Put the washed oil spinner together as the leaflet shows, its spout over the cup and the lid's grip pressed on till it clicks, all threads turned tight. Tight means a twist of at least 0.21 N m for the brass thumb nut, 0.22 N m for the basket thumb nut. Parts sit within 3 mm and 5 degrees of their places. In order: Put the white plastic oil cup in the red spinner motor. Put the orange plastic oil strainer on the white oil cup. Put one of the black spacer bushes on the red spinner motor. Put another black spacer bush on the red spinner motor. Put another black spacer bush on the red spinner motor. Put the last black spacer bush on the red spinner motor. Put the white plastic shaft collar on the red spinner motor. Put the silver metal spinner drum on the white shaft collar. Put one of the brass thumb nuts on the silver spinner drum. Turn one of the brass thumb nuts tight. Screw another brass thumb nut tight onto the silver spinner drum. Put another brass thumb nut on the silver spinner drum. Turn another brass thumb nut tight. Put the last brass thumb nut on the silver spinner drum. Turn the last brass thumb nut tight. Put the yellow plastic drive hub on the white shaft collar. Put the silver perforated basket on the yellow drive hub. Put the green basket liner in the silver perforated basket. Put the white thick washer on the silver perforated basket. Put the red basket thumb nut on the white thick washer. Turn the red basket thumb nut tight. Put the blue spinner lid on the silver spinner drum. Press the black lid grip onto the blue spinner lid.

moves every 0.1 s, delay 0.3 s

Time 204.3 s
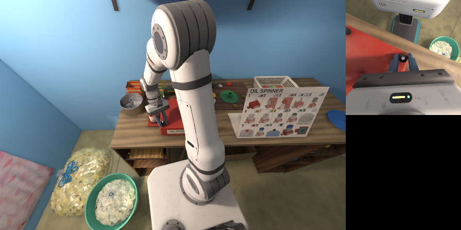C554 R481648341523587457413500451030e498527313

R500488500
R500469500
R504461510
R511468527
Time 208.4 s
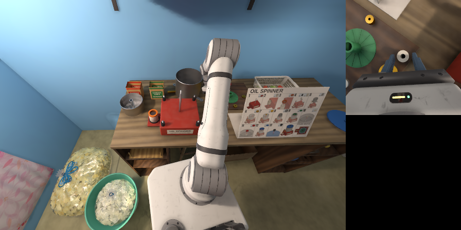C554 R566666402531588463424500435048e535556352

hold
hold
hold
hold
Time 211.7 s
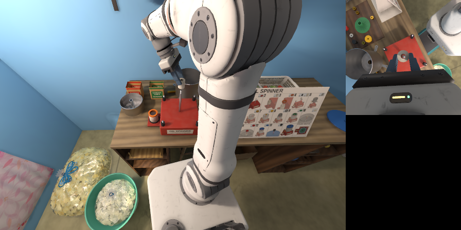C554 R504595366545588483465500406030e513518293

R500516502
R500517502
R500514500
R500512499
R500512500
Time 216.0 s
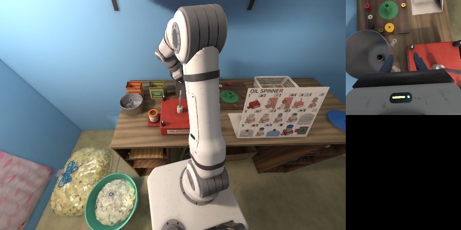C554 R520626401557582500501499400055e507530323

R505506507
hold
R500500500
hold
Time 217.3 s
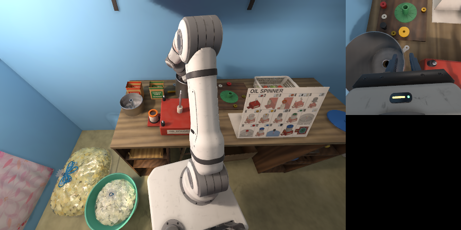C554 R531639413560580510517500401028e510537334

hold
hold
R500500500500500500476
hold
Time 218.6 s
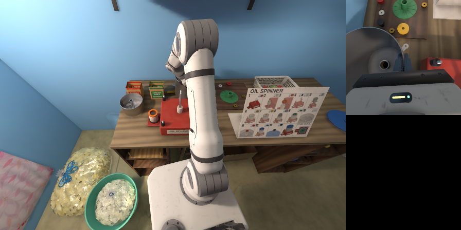C554 R531644413560580509516499401005e509539336

R499474500503499500500
R499480500
R500488500
hold
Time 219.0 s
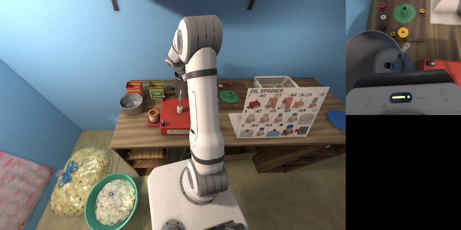C554 R531635413560580508516498401006e510537333

hold
hold
hold
R499498500503501501500
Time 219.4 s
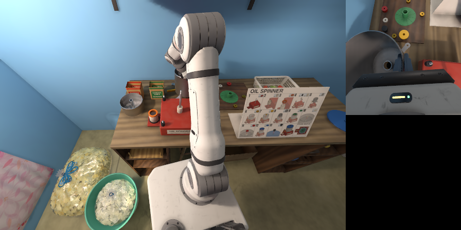C554 R531632413560579509517499401005e510535330

R499495499
R500483498
R501470496503501501500
R504461491
R507459486504502501500
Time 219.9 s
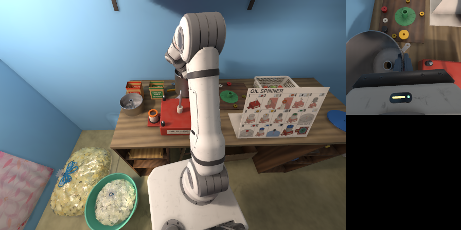C554 R531631413560579509516499401005e510535330

R511461480504502501500
R513465474504502501500
R515470469503502501500
R516473466503502501500
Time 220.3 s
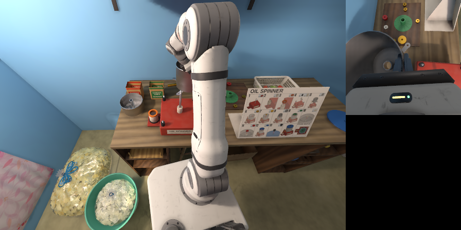C554 R533616409560580510514502401005e512529322

R516475465503503501500
R515475465
R512475465503502500500
R509474465504502500500
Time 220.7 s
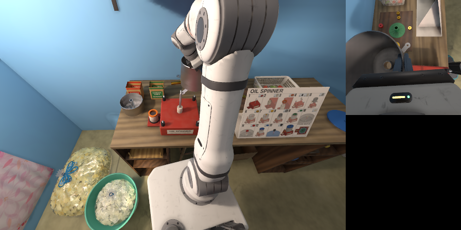C554 R540604395559580510512504401005e516521306

R505472464504502501500
R501471464504502501500
R495470466503502501500
R490470468503502501500
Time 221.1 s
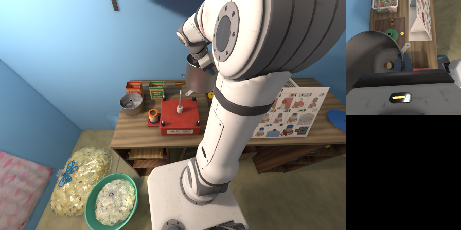C554 R544594380559580509508505401005e519517289

R484470470504502501500
R479471472504503500500
R474472476
R470473480503502501500
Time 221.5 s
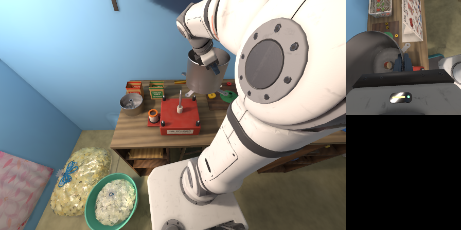C554 R542582365559580509506507400006e521515271

R468473481
R467473481504501501500
R465477481
R465482482
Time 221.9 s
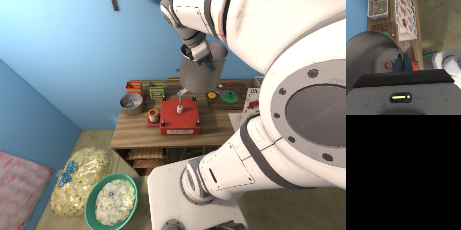C554 R530570355559580508502509400006e524516262

R468498484
R473515487
R483523492
R492521497
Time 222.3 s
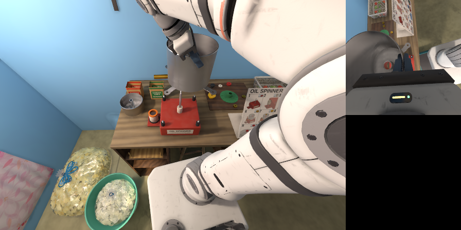C554 R516562347559580509502510401006e528516260

R497512500
hold
hold
hold
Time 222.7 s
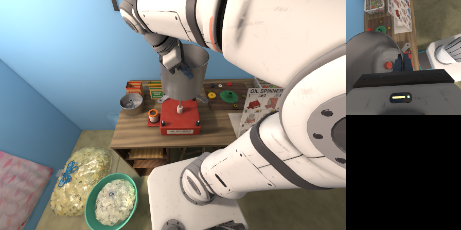C554 R510572344559580509502509400006e528516262

R500498500
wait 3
R500508501503500501500
R500518501
R500526500
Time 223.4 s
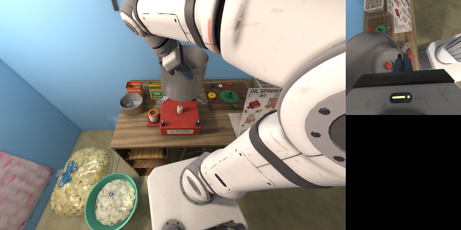C554 R510572344559580509502510400006e528516262

R499529500
R499531500
R499531500
R499530500
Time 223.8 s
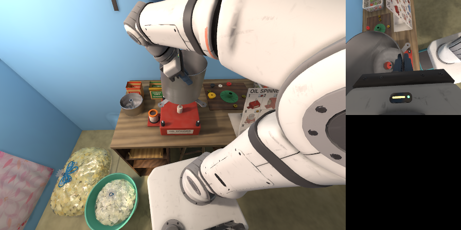C554 R510580344559580509502510401006e528516263

R499528500
R499524500
R499518500
R499509500
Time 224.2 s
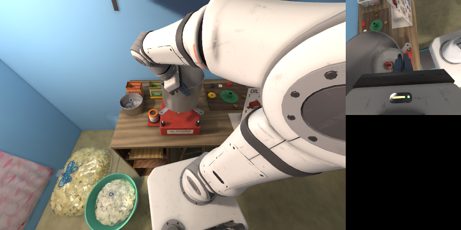C554 R510594344559580509502510401006e526515266

hold
hold
hold
hold
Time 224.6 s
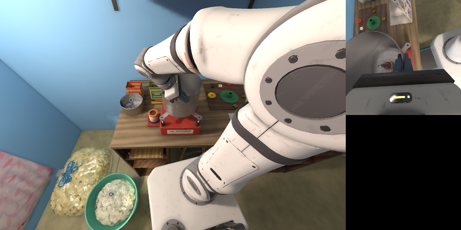C554 R510603344559580509502510401006e523515269

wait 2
R500505500503500500500
R500512499
R500512500
R500507500
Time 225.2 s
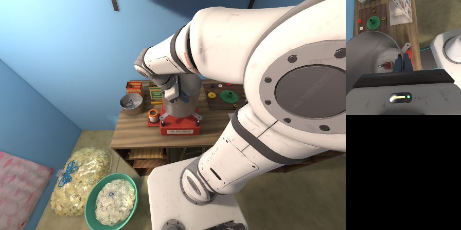C554 R510603344559580509502510401006e523515269

R500505500
R499506500
R499508500
R499509500
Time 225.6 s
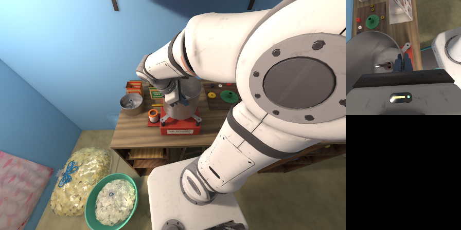C554 R510608344559580510502511401006e522515271

R500506500
hold
hold
hold
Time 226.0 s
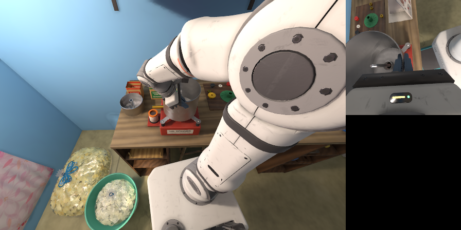C554 R510612344559580510501511401006e521515273

hold
R500500500500500500538
hold
hold
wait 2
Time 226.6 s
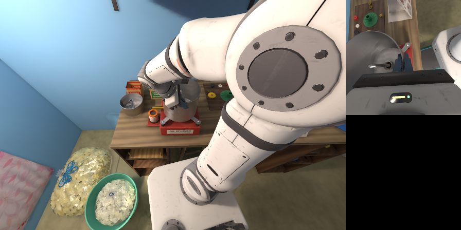C554 R510613344559580509502509400005e520515274

hold
hold
hold
R500489500
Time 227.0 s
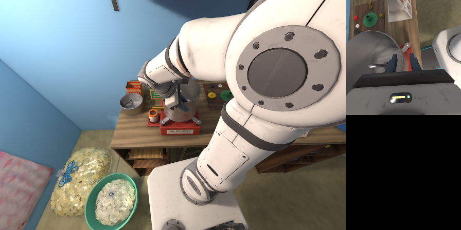C554 R510613344559580509502510401039e520515274

R500470500
R505457501500503501500
R514455504500508502500
R525469511499511503500
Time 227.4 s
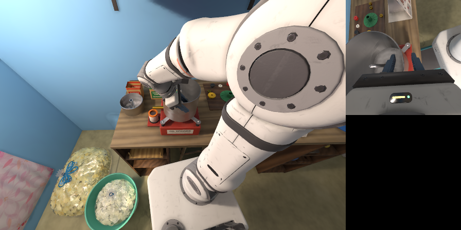C554 R510611344559580509502510401044e521515273

R537492517499513503500
R543510520499513503500
R544519521500513503500
R542522523500513503500
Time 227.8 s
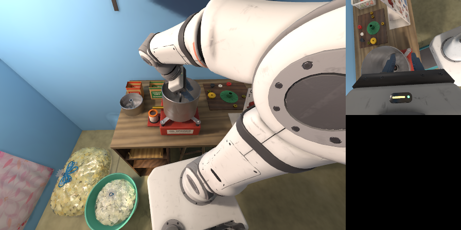C554 R516595346557582504492510401044e524515267

R540524525500513503500
R538526528500513503500
R535526530501513503500
R532527533501512503500
